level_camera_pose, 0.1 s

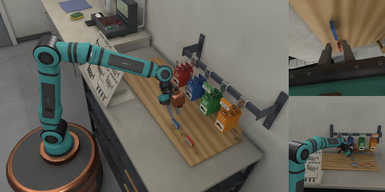R 184 936 859, 32 83 -46, 87 -7 49, 28. Base. Camera 1031, 2 69 73, 100 -3 0
R546734465532583454587493549028 B500500500

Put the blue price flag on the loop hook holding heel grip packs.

R546740465528582450588499548028
